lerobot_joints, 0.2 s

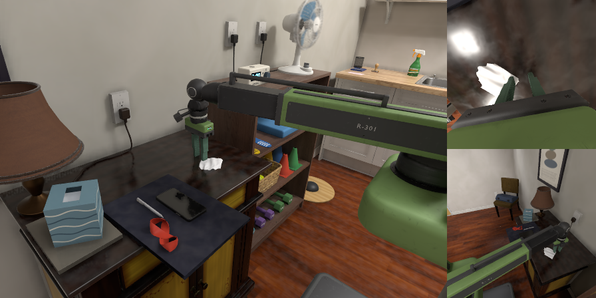R joints -13 176 -3 -91 107, 724 142 860, -1 -5 -100, 100 -7 -1, 35. Torso joints 615. Camera 57 806 1358, 57 -69 -45, -75 -66 4
{"j1.pos": -13.0, "j2.pos": 176.0, "j3.pos": -2.8, "j4.pos": -91.5, "j5.pos": 107.0, "grip.pos": 32, "t1.pos": 614.8}

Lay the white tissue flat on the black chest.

{"j1.pos": -16.1, "j2.pos": 186.5, "j3.pos": -10.9, "j4.pos": -94.0, "j5.pos": 109.6, "grip.pos": 32, "t1.pos": 613.5}
